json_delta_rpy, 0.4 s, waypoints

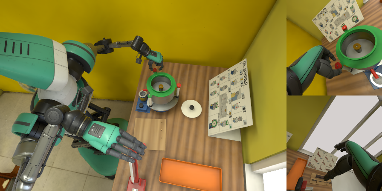R 451 -220 571, 49 -9 -87, 85 -15 50, 96, tips 15 -12 123, 21 106 124, 4 106 125, -13 107 122, -28 104 102. L 432 346 232, -1 0 -100, -99 -11 1, 20, tips 19 -20 125, 15 -67 125, 6 -43 74, -10 -40 66, -21 -39 59. Base. Camera 574 -343 1129, -18 47 -86, 97 22 -8

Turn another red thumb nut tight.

{"right": {"position": {"x": 0.7, "y": 1.0, "z": -0.1}}, "left": {"position": {"x": -25.0, "y": 2.1, "z": -1.3}, "rotation": {"roll": 0.1, "pitch": -0.2, "yaw": 0.0}, "grip": 0.15, "thumb": {"thumb_x": -4.5, "thumb_y": -6.2, "thumb_z": -1.0}, "index": {"index_x": -0.2, "index_y": -0.1, "index_z": 0.0}, "middle": {"middle_x": -0.1, "middle_y": 0.0, "middle_z": 0.2}, "ring": {"ring_x": 0.0, "ring_y": -0.1, "ring_z": 0.0}, "little": {"little_x": 0.1, "little_y": 0.2, "little_z": 0.0}}, "base": {"forward": 0.2, "left": 0.2, "turn_left": 0.0}}
